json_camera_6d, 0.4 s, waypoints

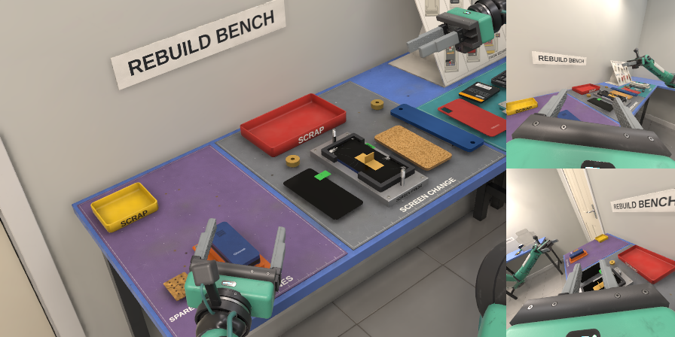R 313 -227 1092, -90 42 -8, -25 -39 89, 35. L -11 92 822, 18 -66 73, 98 11 -15, 89. Base. Camera 719, -11 -81 -58
{"right": {"position": [0.313, -0.227, 1.092], "rotation": [-0.347, -0.820, -0.456, -0.255, -0.385, 0.887], "gripper": 0.035}, "left": {"position": [-0.011, 0.092, 0.822], "rotation": [-0.022, -0.741, -0.672, 0.983, 0.107, -0.149], "gripper": 0.089}, "base": [0.000, 0.000, 0.000]}

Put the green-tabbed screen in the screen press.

{"right": {"position": [0.232, -0.100, 1.122], "rotation": [-0.601, -0.580, -0.550, -0.339, -0.438, 0.833], "gripper": 0.035}, "left": {"position": [0.039, 0.012, 0.952], "rotation": [-0.296, -0.788, -0.539, 0.947, -0.170, -0.272], "gripper": 0.089}, "base": [0.000, 0.000, 0.000]}
